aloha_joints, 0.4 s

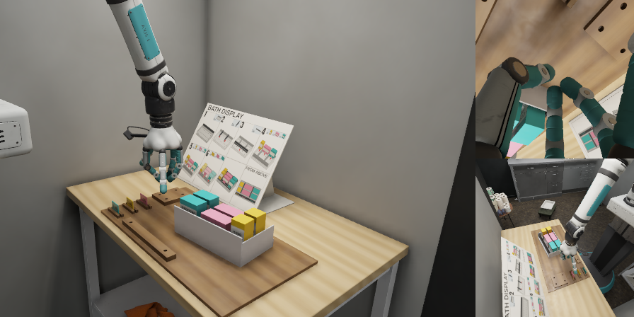R joints -4 42 113 -2 22 27, 544 29 126, 5 -1 -100, 93 -36 5, 12, tips 0 -14 146, 109 -36 132, 8 11 147, -8 11 146, -112 -36 130. Torso joints 885. Base. Camera -63 -767 518, 72 62 -32, 67 -74 4
[-0.065, 0.734, 1.971, -0.031, 0.390, 0.463, 0.07, 0.000, -0.014, 0.146, 0.109, -0.036, 0.132, 0.008, 0.011, 0.147, -0.008, 0.011, 0.146, -0.112, -0.036, 0.130, 0.885, 0.000, 0.000, 0.000]

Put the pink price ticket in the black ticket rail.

[-0.230, 0.832, 1.909, -0.016, 0.387, 0.386, 0.08, 0.000, -0.014, 0.146, 0.113, -0.037, 0.129, 0.009, 0.012, 0.146, -0.008, 0.012, 0.147, -0.113, -0.036, 0.129, 0.885, 0.000, 0.000, 0.000]
